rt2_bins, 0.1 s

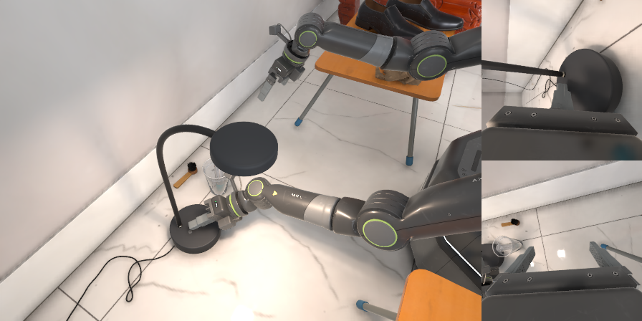R 740 27 254, 39 5 -92, -1 -100 -6, 110. L 705 445 58, 60 63 -49, -17 -51 -85, 0. Camera 344 706 763, 42 -54 -73, -79 -61 0

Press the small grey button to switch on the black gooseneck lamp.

0 128 128 128 128 128 128 0 126 114 135 127 130 127 255
